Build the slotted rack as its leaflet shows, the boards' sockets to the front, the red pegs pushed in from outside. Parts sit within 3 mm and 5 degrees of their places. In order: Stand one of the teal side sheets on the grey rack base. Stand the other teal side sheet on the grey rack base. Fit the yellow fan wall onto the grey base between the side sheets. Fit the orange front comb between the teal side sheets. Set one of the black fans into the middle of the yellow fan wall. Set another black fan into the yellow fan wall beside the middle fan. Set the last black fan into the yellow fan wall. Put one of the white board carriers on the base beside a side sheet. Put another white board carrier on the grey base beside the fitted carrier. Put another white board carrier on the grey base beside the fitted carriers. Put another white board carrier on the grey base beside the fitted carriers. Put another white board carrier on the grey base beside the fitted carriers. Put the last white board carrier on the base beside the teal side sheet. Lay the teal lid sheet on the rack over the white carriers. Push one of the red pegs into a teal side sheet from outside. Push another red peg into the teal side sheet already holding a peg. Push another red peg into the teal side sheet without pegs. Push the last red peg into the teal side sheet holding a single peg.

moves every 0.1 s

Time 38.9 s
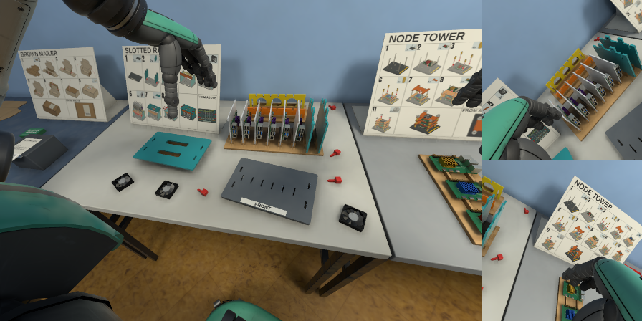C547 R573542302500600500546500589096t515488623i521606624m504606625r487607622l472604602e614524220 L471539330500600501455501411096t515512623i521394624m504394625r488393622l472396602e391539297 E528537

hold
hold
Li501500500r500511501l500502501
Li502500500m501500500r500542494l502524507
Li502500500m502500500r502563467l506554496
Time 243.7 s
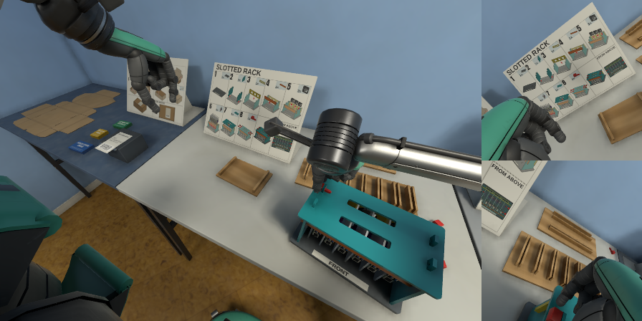C544 R539587318501600500565499576012t515528624i515566625m506544571r490539563l479539558e595540254 L454541340500600499455499411019t515477624i515429625m507457574r490460566l479461560e379530277 E528537

Rm500500502r500500502
Rt500498500i500501500r500500502l500500501
R503493499500502500500m500500502
R506482499500505500500m500500502r500501501
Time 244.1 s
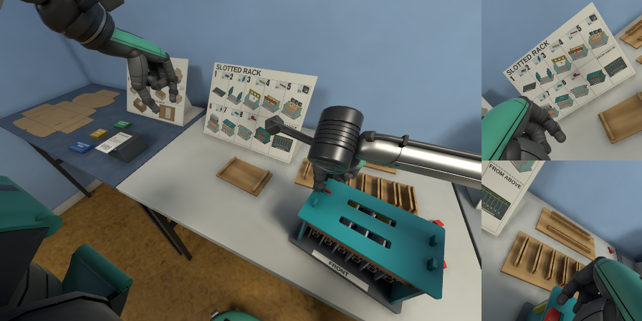C544 R540586318501600500566499575014t515526624i516568625m506544573r490539565l479539560e595540254 L454541340500600499455499411019t515477624i515429625m507457574r490460566l479461560e379530277 E528537

R516476498500512500500e503479498
R528477496500522500500e504467496
R538478495500530500500e503460494
R541479495500533500500e501460493
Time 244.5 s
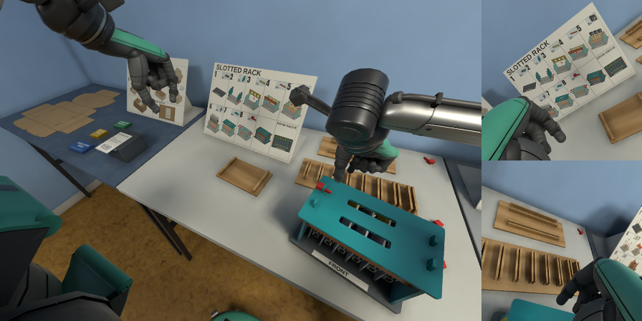C544 R552576317500600500587500550015t515526624i516568625m506544574r490540566l479539560e597529253 L454541340500600499455499411019t515477624i515429625m507457574r490460566l479461560e379530277 E528537

R542479496500534499500e498460493
R541481495499534499500e497462492
R541485495500534500500e495467492
R541491495500533500500e495471492
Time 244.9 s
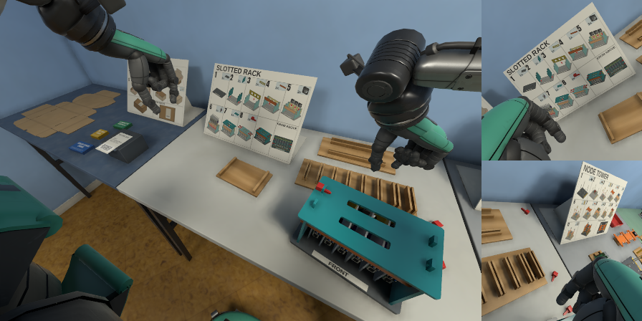C544 R569570315500600500600500503015t515526624i516568625m506544574r490540566l479539560e596514249 L454542340500600499455499411019t515477624i515429625m507457574r490460566l479461560e379530277 E528537

R541498495500533500500e493476495
R542502496500533500500e491478497
R542509495500534500500e493490502
R541515495500534500500e499506505
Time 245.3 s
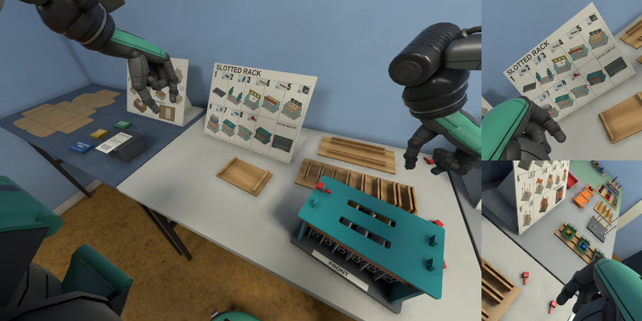C544 R586572313500600500590500457015t515526624i516568625m506544574r490540566l479539560e594506247 L454541340500600499455499411019t515477624i515429625m507457574r490460566l479461560e379530277 E528537

R541522495499533500500e504518506
R542529495500533500500e506524507
R542533495500533499500e504527508 Le500501501
R541536495500534499500e502530510
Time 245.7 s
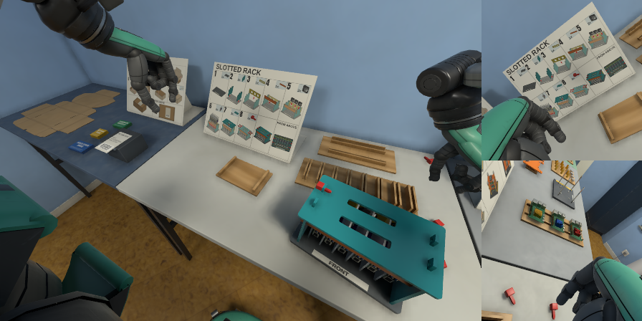C544 R601582311500600500565500424015t515526624i516568625m506544574r490540566l479539560e595514250 L454541340500600499455499411019t515477624i515429625m507457574r490460566l479461560e379531277 E528537

R540537495500533500500
R538542495500531500500
R531542497501525500500
R521543498501517500500
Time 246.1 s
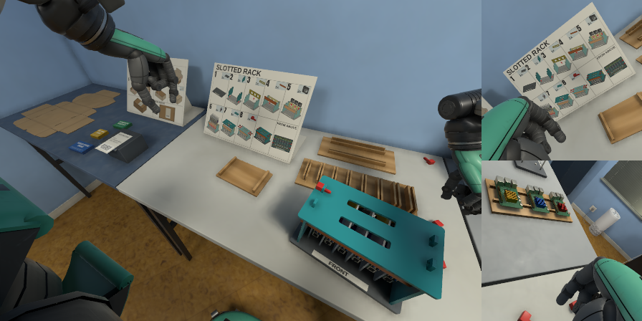C544 R617601309500600500524500403015t515526624i516568625m506544574r490540566l479539560e594529255 L454542340500600499455499411019t515477624i515429625m507457574r490460566l479461560e379531277 E528537

R511536499501508500500
R504526499500503499500
R501514500
R500506500
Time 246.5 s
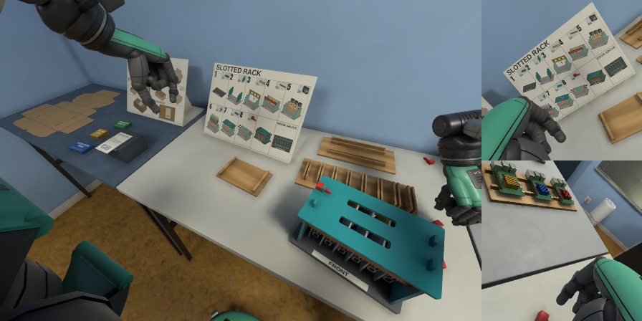C544 R619611309500600499519499402015t515526624i516568625m506544574r490540566l479539560e592538258 L454541340500600499455499411019t515477624i515429625m507457574r490460566l479461560e379531277 E528537

hold
hold
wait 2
R500509499500499500500
R501518498501498501500
